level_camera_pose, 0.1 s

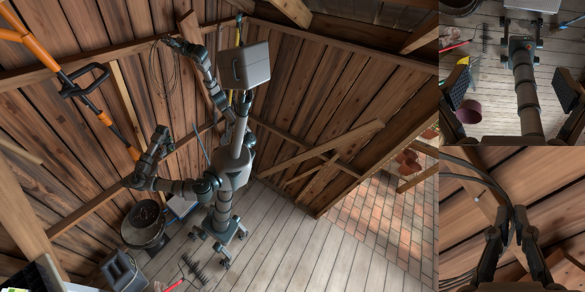R -260 331 1028, -85 -9 52, 31 -88 35, 7. L -302 985 811, 0 100 0, 58 0 81, 96. Base. Camera 2241, 4 74 68, 100 -6 0
R435583507415491552531412535007 L424746453500600500558500581096 B500500500

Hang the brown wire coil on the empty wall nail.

R435583507415491552531412535000 L425746453500600500558500581096
